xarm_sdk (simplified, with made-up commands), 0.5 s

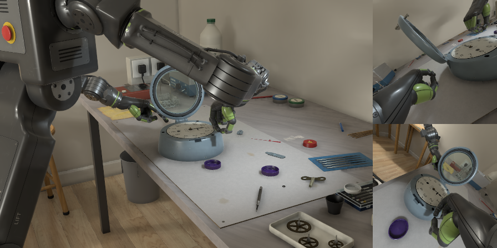R 425 -267 73, -7 5 -100, 32 95 3, 0, tips 17 35 106, 19 55 108, 7 43 68, -10 41 62, -21 40 56. L 449 43 26, 15 -34 -93, -83 47 -31, 0, tips 33 -78 94, 29 -110 122, 5 -40 64, -10 -38 59, -22 -37 54. Base. Camera -638 -989 554, 74 59 -33, 61 -79 -4
right.set_servo_cartesian([425.5, -267.0, 72.9, 178.4, -4.9, 161.2])
right.set_gripper_position(0)
right.move_thumb(17.0, 35.1, 105.8)
right.move_index(18.8, 54.6, 107.7)
right.move_middle(6.8, 43.3, 68.3)
right.move_ring(-9.8, 41.5, 61.5)
right.move_little(-21.0, 40.2, 55.7)
left.set_servo_cartesian([448.6, 42.5, 26.0, -161.7, -12.1, -123.7])
left.set_gripper_position(0)
left.move_thumb(33.2, -77.9, 94.5)
left.move_index(29.0, -109.9, 121.6)
left.move_middle(5.1, -40.3, 64.0)
left.move_ring(-10.0, -37.6, 58.9)
left.move_little(-22.0, -37.4, 54.5)
base.move(0.0, 0.0, 0.0)

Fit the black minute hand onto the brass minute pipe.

right.set_servo_cartesian([425.3, -215.8, 73.8, 178.6, -5.0, 139.3])
right.move_thumb(17.1, 36.9, 105.0)
right.move_index(18.8, 53.3, 106.9)
right.move_middle(6.8, 43.4, 68.5)
right.move_ring(-9.9, 41.4, 61.6)
right.move_little(-20.6, 40.3, 55.7)
left.set_servo_cartesian([448.5, 42.4, 26.2, -161.7, -12.1, -123.7])
left.move_index(28.9, -109.9, 121.7)
left.move_middle(5.1, -39.4, 64.8)
left.move_ring(-10.1, -37.9, 58.5)
left.move_little(-21.6, -37.4, 54.9)
